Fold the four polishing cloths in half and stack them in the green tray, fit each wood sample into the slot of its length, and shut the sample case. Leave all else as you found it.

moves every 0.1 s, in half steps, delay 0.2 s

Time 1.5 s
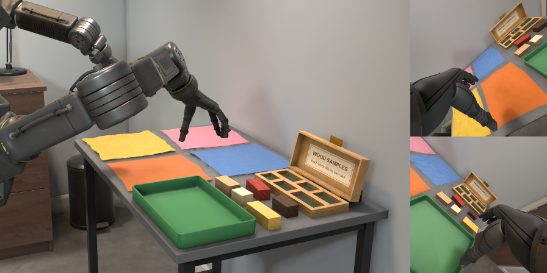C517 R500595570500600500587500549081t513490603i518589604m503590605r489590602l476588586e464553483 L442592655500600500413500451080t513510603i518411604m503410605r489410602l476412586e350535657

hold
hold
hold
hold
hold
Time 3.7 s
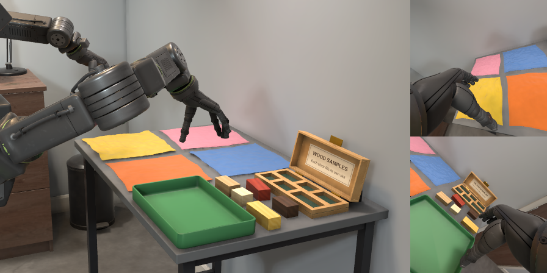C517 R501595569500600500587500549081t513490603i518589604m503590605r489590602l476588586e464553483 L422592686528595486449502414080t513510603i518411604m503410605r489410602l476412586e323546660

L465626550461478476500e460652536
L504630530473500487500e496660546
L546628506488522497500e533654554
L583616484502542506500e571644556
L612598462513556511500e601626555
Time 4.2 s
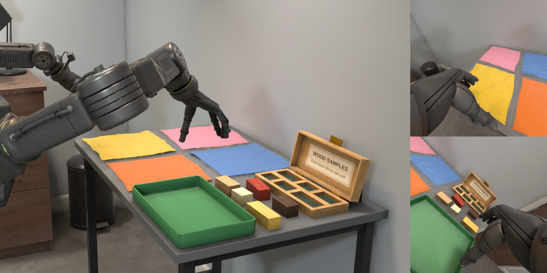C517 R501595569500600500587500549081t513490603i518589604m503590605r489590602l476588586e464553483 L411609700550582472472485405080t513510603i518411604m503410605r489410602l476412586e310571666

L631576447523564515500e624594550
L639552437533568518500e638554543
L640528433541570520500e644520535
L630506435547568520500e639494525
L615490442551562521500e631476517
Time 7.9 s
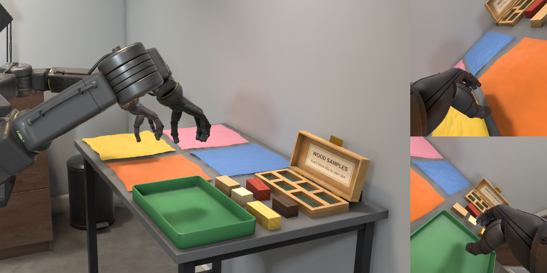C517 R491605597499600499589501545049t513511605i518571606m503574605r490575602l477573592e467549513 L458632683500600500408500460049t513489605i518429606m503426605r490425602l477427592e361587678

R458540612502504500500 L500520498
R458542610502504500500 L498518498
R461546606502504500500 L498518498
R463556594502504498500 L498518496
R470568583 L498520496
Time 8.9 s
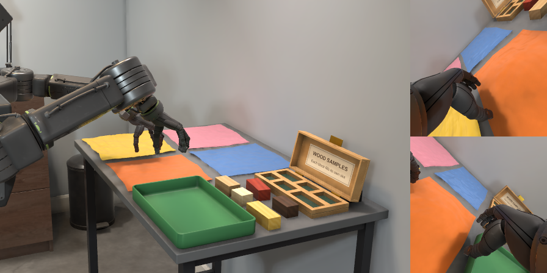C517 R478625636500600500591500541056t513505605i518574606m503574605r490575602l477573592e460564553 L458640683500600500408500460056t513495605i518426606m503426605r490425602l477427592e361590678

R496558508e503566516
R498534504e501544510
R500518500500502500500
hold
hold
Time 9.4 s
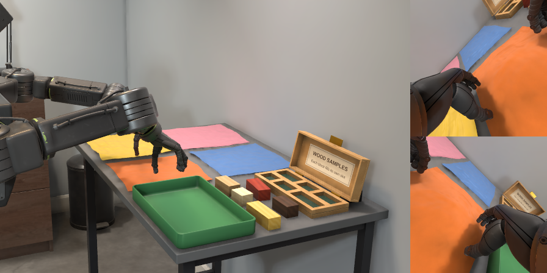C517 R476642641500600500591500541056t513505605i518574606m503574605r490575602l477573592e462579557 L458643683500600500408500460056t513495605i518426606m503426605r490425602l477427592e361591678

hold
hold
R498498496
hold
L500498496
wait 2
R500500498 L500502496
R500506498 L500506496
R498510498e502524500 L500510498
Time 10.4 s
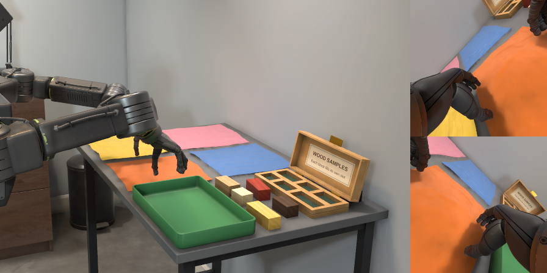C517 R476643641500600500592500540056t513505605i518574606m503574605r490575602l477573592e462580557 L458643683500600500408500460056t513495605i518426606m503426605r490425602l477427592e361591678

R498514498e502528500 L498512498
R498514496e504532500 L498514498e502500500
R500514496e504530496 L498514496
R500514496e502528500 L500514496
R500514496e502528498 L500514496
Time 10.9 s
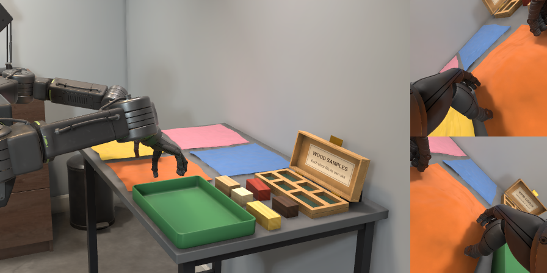C517 R476645641500600500592500540056t513505605i518574606m503574605r490575602l477573592e462583557 L458645683500600500408500460056t513495605i518426606m503426605r490425602l477427592e361592678

R500516498502498500500e502528500 L500516498
R500514498 L498514498
R500514498e500530500 L498514498
R498514498e500530498 L498514496
R498512496e500528500 L500512498
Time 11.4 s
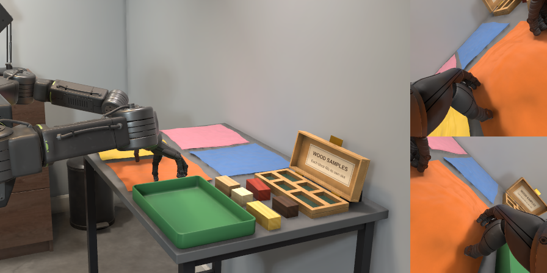C517 R476648641500600500591500540056t513505605i518574606m503574605r490575602l477573592e463588556 L458648683500600500408500460056t513495605i518426606m503426605r490425602l477427592e362592678

hold
R500498498e498498504 L500498498
Rt500498500 Lt500501500
hold
Rt499498499
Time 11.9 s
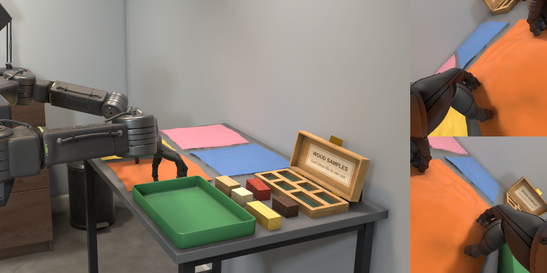C517 R476649641500600501591500541056t513506605i518574606m504575605r490575602l477573592e463592556 L458649683500600500408500460056t513495605i518426606m503426605r490425602l477427592e362592678

hold
hold
Rt500501500 Lt500498500i500501500m500501500r500504500l500501500
R498500496 Lt500493500i500503500m500502500r500506500l500503500
R498502496 L498502498t500489500i500506500m500503500l500502499
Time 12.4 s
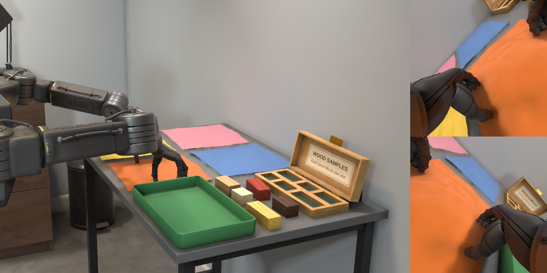C517 R476649641500600500591500541058t512503604i518574606m503574605r490575602l477573592e463591556 L458649683500600500408500460057t513496605i518426606m503426605r490425602l477427592e362592678

R498504496 Lt500492500i500504500m500504500r500504500l499501499
L498504498t500496500i500503500m500504500r500504500l499501498
Rm499500500 Li500502500m500505500r500505500l499503499
R500506498 Lt500499500
L500506498i500501500r500503500l500502500
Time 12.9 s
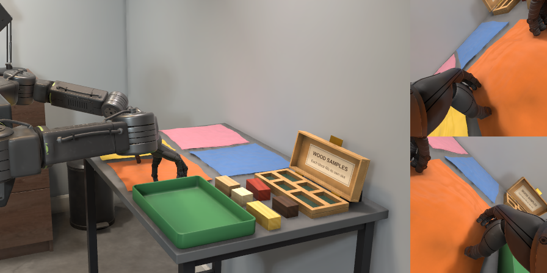C517 R476649641500600501591499541057t512505604i518574606m504575605r490575602l477573592e463591556 L458649683500600500408500460047t513490605i518431606m503428605r490431602l477431592e362592678

Lr500502500l500502500
Rt501499501 Lt500499500
hold
Rm500499501 Lt500500499
Rm500499501
Rt500501500r500496500l500499500
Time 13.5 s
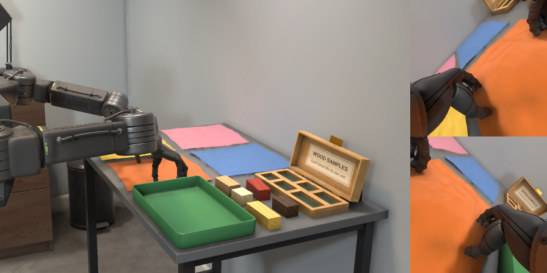C517 R476649641500600501591500541057t512505605i518574606m503575605r490575602l477573592e463591556 L458649683500600500408500460046t512490605i518432606m503430605r490437602l477435592e362592678

Rt500507500i500496500m500498500r500494500l500497500 Lt500499500m500503500r500501500
Rt501513499i500493500m500496500l500498499 Ll500501500
Rt501523497i500489499m500493499 Lt501493500i500503500m500505500
R500504498t503536492i500483498m500488499r500498500l499500499 Lt501481498i500510499m500508500
Rt503537489i500481497m500485498r500495500l499497499 Lt503468492i500517497m500512498
Rt503532488i499482496m500485498r500490500l500491500 Lt503464488i500520495m501515497r500502500l500502500
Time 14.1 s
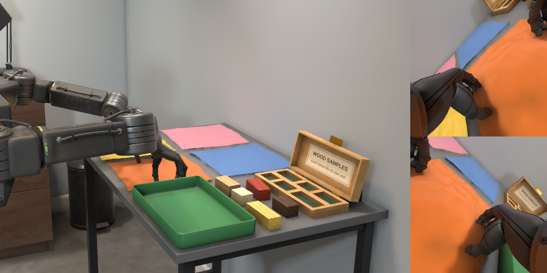C517 R476649641500600501591500541049t513509605i518568605m503574605r490570602l478570592e463591556 L458649683501600500408501460046t512490604i517432605m503430605r490438602l476436592e362593678

Ri499482495m500485497r500487500l500488500 Lt503473489i500516496m501517497r500506500l500506500
R496502496t501507497i499485495m500488498r500488500l500489500 Li500512497m501516498r500508500l500508500
R498496498t501506499i500487496m501491499r500491500l500491500 L498496498500500500500t498519509i500494503m500494502r500503500l501503500
Rt501507498i500486496m500494500r500493500l500493500 Lt498515509i500498503r500505500l501505500
Rt501509496m500495500r500495500l500495500 Lt498513507i500499502r500505500l500505500
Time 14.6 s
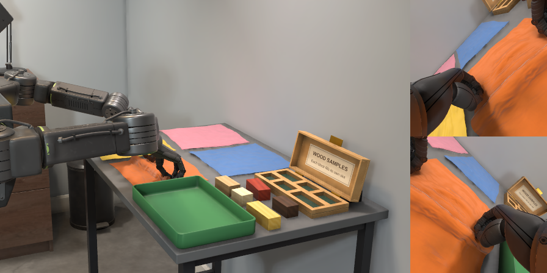C517 R477650641500600501591500541000t515546595i517551603m503554602r490558602l477560592e463591556 L459650683500600500408501460000t515456596i518450602m504443603r490441602l476440592e362593678

R500498498t502511494i500484494m500495499r500495500l500495500 Lt499502502i500501501
Rt502512493i499483493m500495499r500495500l500495500 L500500498t499497501i500504501r500505500l500505500
Rt502513492i499483493m500496499r500496500l500496500 Li500504500r500505500l500505500
Rt498488507i500499501m500502504r500495500l500496500 Lt500496500i500505500r500505500l500505500
Rt499489507m500501504r500494500l500494500 Lt500494499i500507499r500506500l500505500
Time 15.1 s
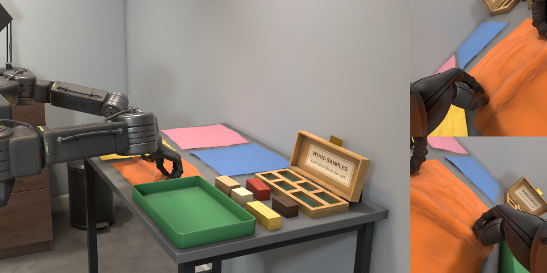C517 R476649641500600500591500541000t515546597i519549604m504544602r490549603l476550592e463591556 L458649683501600500408501460013t513469604i518450605m504436605r490449602l476447592e362592678

Rt498490507i499497501m500500503r500494500 Lt500493499r500506500l500505500
Rt499497503i499496500m500496501r500495499l501494500 Li500505499r500506500l501505500
Rt500502501i500495500m500495500 Lt500498499i500505499r500506500l501505500
Rt500505500i500493500m500494500 Ll501505500
Ri500494499m500499499 Ll500503500
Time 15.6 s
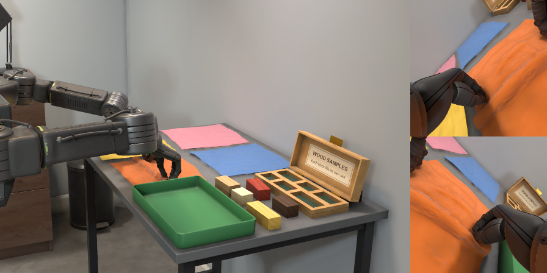C517 R476649641500600501591500541000t513536604i518548606m503543606r489540603l476542592e463591556 L458649682500600500408500460008t513467606i518457605m504435605r490458603l476456592e362592678

Rt500502500i500498500m500503499r500506500l500503500 Lt501487496m500502500r500491499l499496500
R502504498t500491500i500505500m500507498r500511500l499513501 L504502500t500491498i499499500m500504500r500490500l499494500
R510502503t500487499i500510500m501513498r500513501l500516500 L508502502t500501499i500494500m500507500r500487500l499489500
R516502505t500485498i500514499m500512500r500508500 L514502505t500510499i501488500m500508500r500493500l500489500
R518502507t500484497i499513498m500508501r500508500 L516502505t500511499i500487500r500492500l501490500
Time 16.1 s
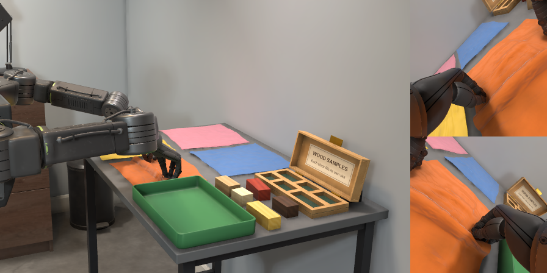C517 R477649641500600501591500541000t513537605i518545606m503544605r489543602l477543592e463591556 L458649683500600500408500460005t512466605i518459605m504436605r489455602l476457592e362592678

R518502507t500487497i499511498l500504499 L516502505t500509499m499504500l501493500
R520500507t500493499i499507499 L514500505t500507499m499502500l501496500
R520500505t500505500i500501500m500501500r500498500l500498500 L514500505t501505500i499495501
R520500505t501520498i500491500m500498500 L516500505m500500501
R520500507t503532491i500483497m500495498 L516500505t500501501i500497501r500501500l500501500
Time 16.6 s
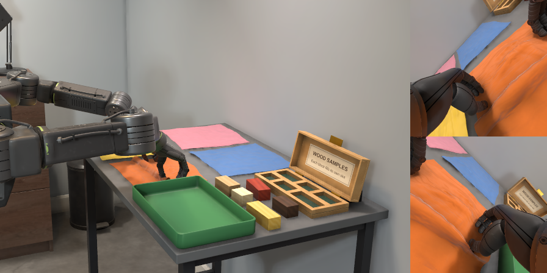C517 R479649642500600500591500541025t513519602i517560604m503554604r489555602l477556592e462591557 L461649684500600500408500460017t512477604i518448605m503446605r489445602l477444592e365593677

R520500507t504533486i500481495m500493497 L516500505t500494500i500501500r500507500l500506500
R520500507t503520491i500488496m500495498r500498500l500498500 L514500505t501488498i500505499m500501500
R518500507t498480508i500506503m500506503r500503500l500503500 L514502505t501485497i500506498m500502499r500506500l500506500
R514500505t498478508r500505500 L512500503t501491498i500504499r500504500l500504500
Rm500509503r500506501l500504500 Lt500498500
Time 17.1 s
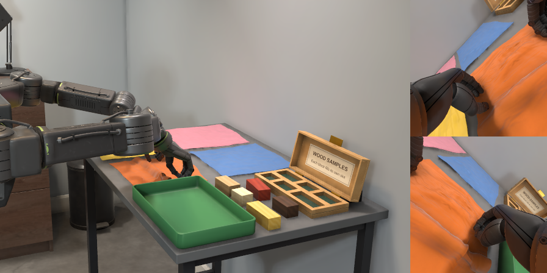C517 R483649644500600500591500541000t514545597i518549603m503548602r489552602l477554592e461592559 L463649685500600500408500460020t513480604i517448605m503447605r489448603l477446592e368593677

Ri500505501m500507502r500502500 Lt499502501i500499501m500499501
Rt500495501 Lt499503501r500501500l500501500
Rt500495501i500505501m500505502 Lm500500501r500502500l500502500
Lt499502501
Rt500495500i501504501m500505501
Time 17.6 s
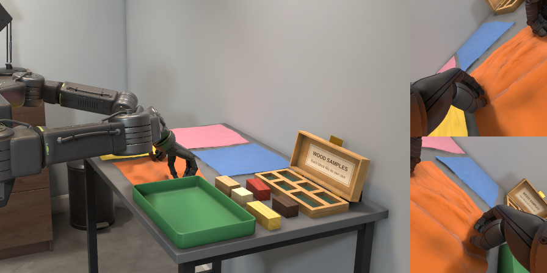C517 R485649645500600501591500541015t512526604i517554605m504554605r489556602l477557592e460592560 L465649686500600500408500460008t513472603i517452604m503449604r489453603l477452592e369593676

Rt500494500
R500502496 Lr500501500l500501500
R500496496i500504501 L500496498
R500488496e500502502 L500488498m500501500
R500476496t500501501e502506500 L498478498
R498464496500502500500t500503500i500501500m500499500 L498468498
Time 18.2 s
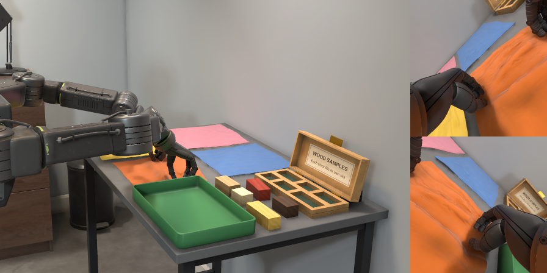C517 R485649645500600501591500541023t512521604i518555605m504557605r489556602l477557592e461592560 L465649686500600500408501460009t513473604i517451605m503450605r489455603l477454592e369593676

R498460496i500498499m500497499 L498466496t500504500i500493500m500495500r500493499l500491500
R498464498 L498470496
R498476498i500498500 L498478498t500503500r500493499
Ri500499500m500499500 Lr500493500l500495500
L500494498
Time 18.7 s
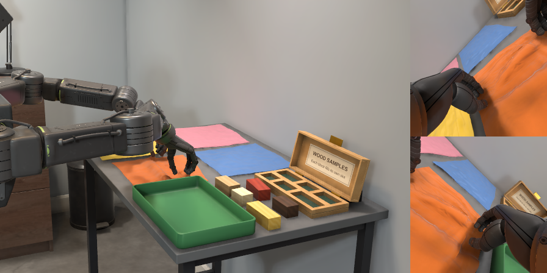C517 R485644645500600500592500540021t512523604i518556605m504557605r489556602l477557592e461591559 L465644686501600500408501460016t513476604i517447605m503447605r489451602l477448592e368591676

hold
hold
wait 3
R498498494
hold
hold
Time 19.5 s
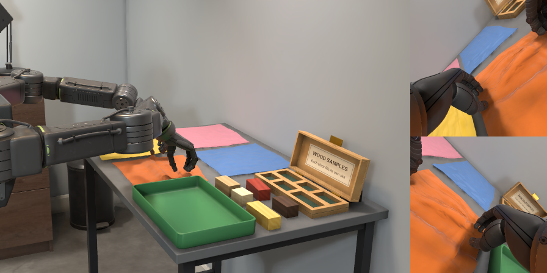C517 R485642645500600500592500540020t513523604i518555605m504556605r489556602l477557592e461590559 L465643686500600500408500460019t513477604i517445605m503445605r489444602l476443592e368591676

hold
hold
R498498496t500497500i500503500m500503500r500503500l500503500 L498498498t500503500i500497500m500497500r500497500l500496500
R496498496t500492500i500509500m500508500r500509500l500509500 Lt500508500i500492500m500491500r500492500l500491500
R494498494t500486500i500514500m500514500r500514500l501511500 L496498496t500514500i500487500m500486500r500489501l500489500
R492498494500502500500t500483500i500517500m500516500r500515500l501514500 L494498496t500517500i500483500m500484500r500487501l500487500
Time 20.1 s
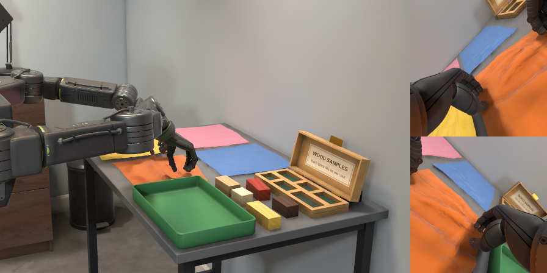C517 R485642645500600500592500540023t512522604i518557605m504557605r489557602l477559592e461590559 L465643686500600500408500460022t513478604i517443605m503444605r489443602l476441592e368591676

R490498491t500482500i500518500m500518500r500517500l500514498 L492498494500502500500t500519500i500482500m500482500r500485501l500483497
R488498491500502498500t500485500i500514500m500515500r500513500l500512497 L492498494t500517500i500484501m500481500r500483500l500483495
R487498489r500510500l499509496 L492498494t500516499i500487500m500483500r500483499l501488495
R487498489500502498500 L492498494502502498500l500492496
R487498489 L492498494i500495499r500492499
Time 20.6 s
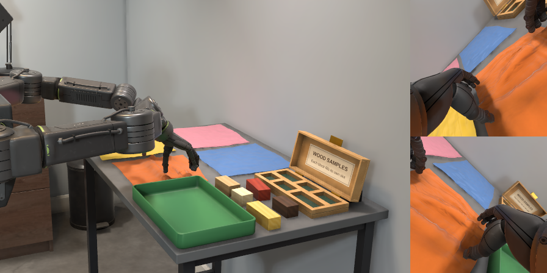C517 R484642644501600500592499539070t512498605i518581606m504581605r489580602l477579590e462590558 L464643685500600500408500461072t512503605i517418606m503418605r489420603l476418589e367591677

R487498489 L490498493
R486498491500502500500 L490498493500502500500
R486498491 L490498493
R486498491500502500500 L492498494500504500500
R487498489500502498500 L492500494
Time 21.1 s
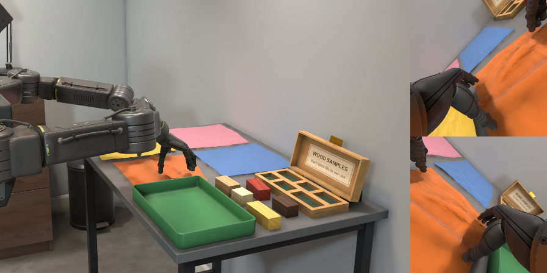C517 R481642643501600500592499538075t512496604i518583605m504583605r489583602l477581589e463589557 L463643685501600501408501462080t512510603i517412605m503410605r489410602l476412586e366591677

R487498489 L492500494
R487498489500502498500 L492498494500502498500
R486498491 L492498496
R488498493 L492498496
R490498493500502500500
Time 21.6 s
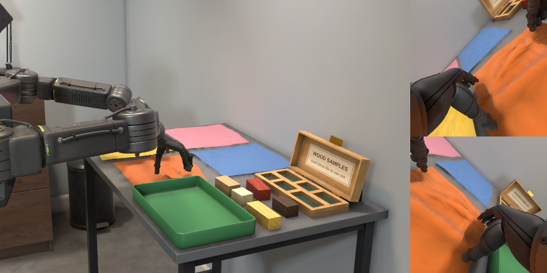C517 R479642641502600500593498537075t512496604i518583605m504583605r489583602l477581589e463589556 L462643684502600501407502463080t512510603i517412605m503410605r489410602l476412586e364591677

L494498496
hold
R496500496
hold
hold
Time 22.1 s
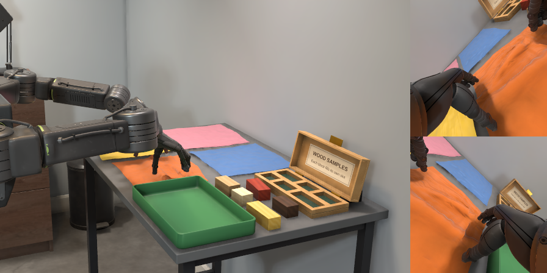C517 R478642641502600500593498536075t512496604i518583605m504583605r489583602l477581589e463589556 L461643684502600501407502463080t512510603i517412605m503410605r489410602l476412586e363591678

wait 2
R500502498 L500502498
R500508498 L500506496
R500512498 L500510496
R498514498 L500510496502502500500
R498514498 L500512498
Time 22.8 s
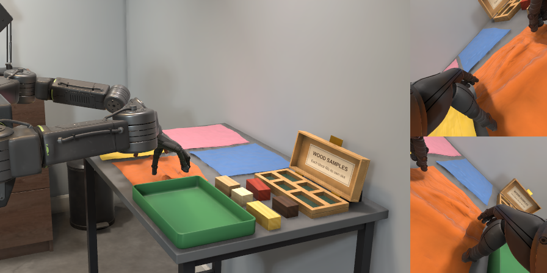C517 R477642641502600500593498536075t512496604i518583605m504583605r489583602l477581589e463589556 L461644684502600501407502463080t512510603i517412605m503410605r489410602l476412586e363592678

R498514496 L500512498
R500514496502500500500 L498512498
R500514498 L498510498
R500514498 L498510498
R498514498 L500510498
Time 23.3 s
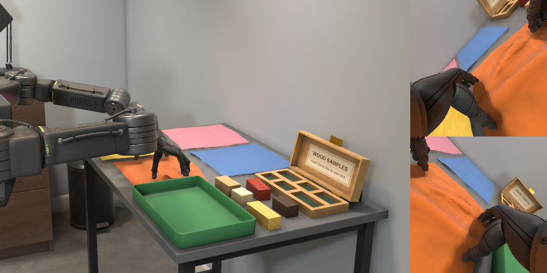C517 R477645641502600500593498536075t512496604i518583605m504583605r489583602l477581589e463591556 L461646684502600501407502464080t512510603i517412605m503410605r489410602l476412586e363593678

R498514498 L500512498
R498514498 L500512496
R500514498 L500510496
R500510496 L498508496
R500506496 L498504498
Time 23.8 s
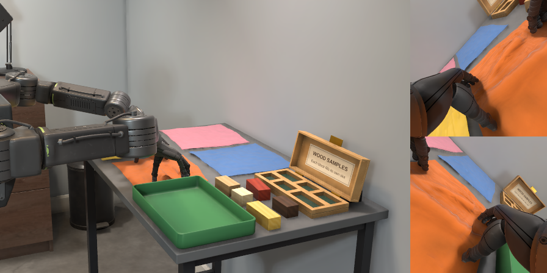C517 R477648641502600501593498536075t512496604i518583605m504583605r489583602l477581589e463592556 L461649684502600501407502464080t512510603i517412605m503410605r489410602l476412586e363594677

R500498498 L500498498
R500498498 L500498498t501501500
hold
Lm501501500
hold
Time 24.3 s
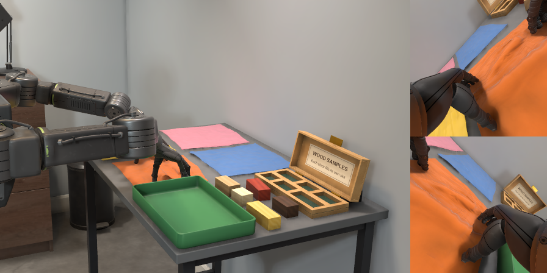C517 R478649641502600501593498536075t513496604i518583605m504583605r489583602l477581589e463593556 L461649683502600501407502464080t512510603i517412605m503410605r489410602l476412586e364594677

hold
Lt501501500
R498500496 L498500498
R498502496 L498502498m499500500
Lt501500500
R500504498 L500504498
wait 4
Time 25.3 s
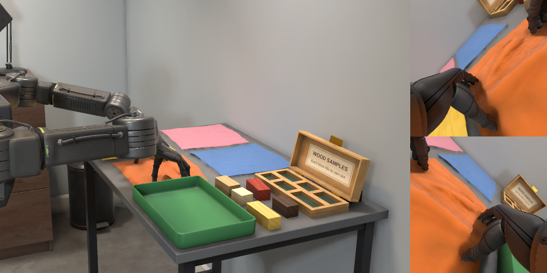C517 R477649640502600501593498536075t513496604i518583605m504583605r489583602l477581589e463593556 L461649683502600501407502464080t512511603i517412605m503410605r489410602l476412586e364594677

R498502498t499501501m500499500r500499500l499500500 Lt501495501i500501500m500501500r500501500
Rt499502500r500495500l500499501 Lt501493502r500507500l500504502
R498504498t500517501i500492501m500495500r500494500l500498501 Lt500488503i500503501m500503501r500508500l501505503
Rt501532499i499484501m500492500 Lt500483504i500504501m500505501
Rt502542496i499479501m500489500
R504504498t502537495i499485500m500491500r500497500l500498501
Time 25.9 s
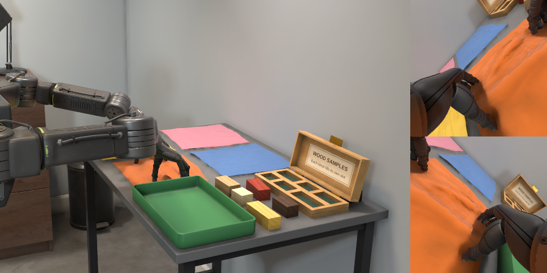C517 R477649640502600501593498536069t513498605i518579606m504581605r489578602l477579590e463593556 L461649683502600501407502464080t512510603i517415606m503411605r489417602l476416588e364594677

Rt502522495i500493498m500494499r500495500l500495501 L502506500
Rt499471499i501516498m500507500r500503500l500502499 Lt501490501m500501500l500501500
R500500498t499465502i501521498 L500500498500500500500t501491501i500499500
Rt499471502i501524499r500505500 Lr500501500
Rt499478499i500509499 Lt500491501
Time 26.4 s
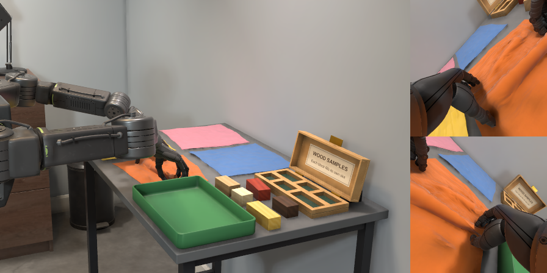C517 R478649640502600501593497536036t514522604i517568606m504574605r489576602l477577591e463593556 L461649683502600501407502464075t512505605i517419606m503415605r489418602l477418589e364594677

Rt499483498i500499500 Ll500500501
Rt499485498i500495501 L500500498i500501500r500501500
Ri500496501 Lt500495501
Rt500497500 Lt500497501i500499500
Rt501508501i500495500m500496500r500496500l500497501 Lt501489501i500503500m500502500r500501500l500501501
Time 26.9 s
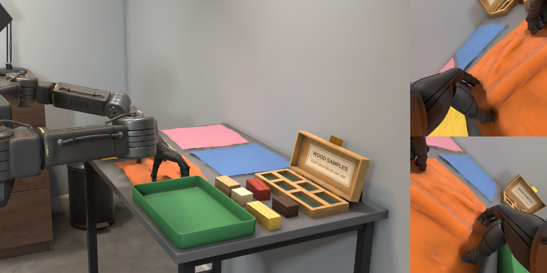C517 R477649641502600501593498536074t512493603i518580605m504579605r489580602l477580590e463593556 L461649683501600501407502464071t512501605i517418606m503416606r489419602l477418589e364594677

R500502498 L500502498t501476500i500510501m500506500
Rt501509501 Lt502463496i500517501m500509500
R500506498t500507500 L500504498t502466495i500515500m500508500r500501500
Rt500516501i500493500m500496500r500494500l500494501 Lt502478496i500508499m500506500r500503500l500502501
Rt501528499i499486499m500493499 Lt501492496i500511497m500512499r500509500l500506502
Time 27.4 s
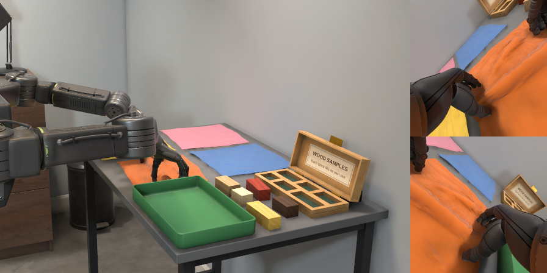C517 R477649640502600501593498536065t513498604i518575605m504576605r489576602l477577591e463593556 L460649683501600501407502464043t513482606i517431607m503422606r489420602l477421590e364594677

Rt502531498i499485499m500491499r500494500l500494501 Lt500503500i500508498r500514500l500512502
Rt501525499i500492500r500495500l500496500 Lt499503501i500510498m500512499r500517500l500516501
Rt501499500i500511501m500504501r500504500l500500501 Lt499505502i500505499m500506500r500514500l500514500
R504504498t501490500i501515501m500507501r500507500l500507499 L500504500t499505501i500504499r500510500
R500500498500500500500t501489500i500512500r500507500 L500500498t499504501m500502500l500505500
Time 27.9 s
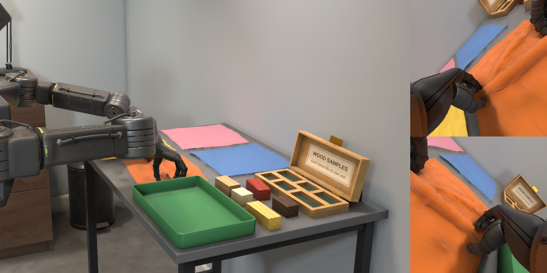C517 R477649640501600501593499536040t512512605i517561605m504568604r489568602l477570592e463593556 L461649683502600501407502464019t514470602i517439605m503437605r489436602l477435592e364594677

Rt500490499 Lr500503500
Rt500490499
Rt500491499
Rt500494499
Rt500501500 Lt500502501
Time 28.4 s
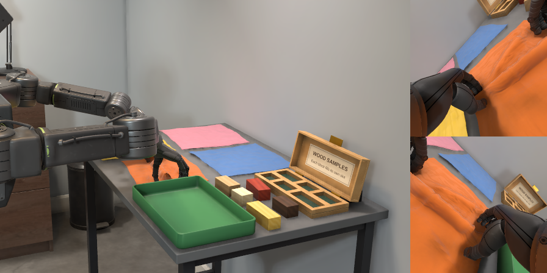C517 R477649640501600500593499536061t513501604i517575605m503576605r489576602l477577591e463593556 L461649683502600501407502464020t513472603i517441604m503439605r489444602l477442592e364594677

Rt500505501i500497500m500497500r500497500l500496501 Lt500503501i501500501
Rt500508501i500496500m500495500r500496500 Lt500509501i501495501m500497500r500494501l500495501
Rt500507501 Lt500519502i500487501m500490501r500485501l499485500
R500502498t500510500i500496500m500498500r500495500l500496500 Lt500524501i500483500m500486500r500485501l500483499
Rt501525497i500489499m500495499r500495500l500496500 Lt500523501i500484500r500485499
